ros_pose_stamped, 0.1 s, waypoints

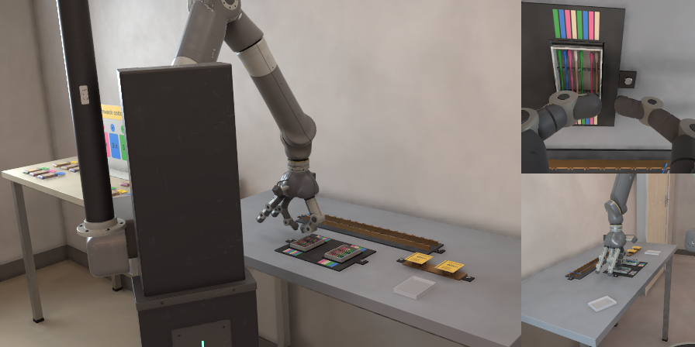R 290 -361 39, 3 1 -100, 88 48 3, 12, tips 0 -19 158, 30 124 157, 0 17 160, -30 124 157. Base. Camera -1118 135 580, 93 -26 -24, -28 -96 -5
pose: {position: {x: 0.2900, y: -0.3611, z: 0.0392}, orientation: {x: 0.510, y: 0.860, z: 0.012, w: 0.012}}
gripper: {position: 0.0123}
thumb: {thumb_x: 0.0000, thumb_y: -0.0189, thumb_z: 0.1579}
index: {index_x: 0.0303, index_y: 0.1243, index_z: 0.1574}
middle: {middle_x: 0.0000, middle_y: 0.0168, middle_z: 0.1598}
ring: {ring_x: -0.0303, ring_y: 0.1242, ring_z: 0.1571}
base: {forward: 0.0000, left: 0.0000, turn_left: 0.000}

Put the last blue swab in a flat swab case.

pose: {position: {x: 0.3479, y: -0.3917, z: 0.0482}, orientation: {x: 0.510, y: 0.860, z: 0.010, w: 0.008}}
gripper: {position: 0.0073}
thumb: {thumb_x: 0.0000, thumb_y: -0.0168, thumb_z: 0.1567}
index: {index_x: 0.0303, index_y: 0.1239, index_z: 0.1578}
middle: {middle_x: 0.0000, middle_y: 0.0142, middle_z: 0.1606}
ring: {ring_x: -0.0303, ring_y: 0.1238, ring_z: 0.1578}
base: {forward: 0.0006, left: 0.0000, turn_left: 0.000}
